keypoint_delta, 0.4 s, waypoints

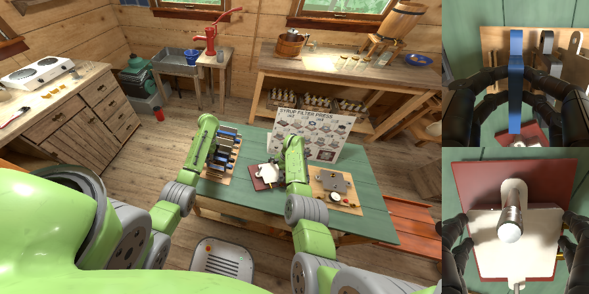R 321 778 407, 0 100 1, 19 1 -98, 116, tips 18 -66 148, 18 66 148, -18 66 148, -18 -66 148. L -54 696 450, 0 100 1, 30 0 95, 11, tips 18 14 145, 18 -13 145, -18 -13 145, -18 14 146. Base. Camera 834, 0 80 60, 100 0 0

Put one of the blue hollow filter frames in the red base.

R500495501497500506501499489t500493500i500504500m500504500r500496500 L514456463506493527513500547t500468479i500545466m500545467r500454466 B500500500
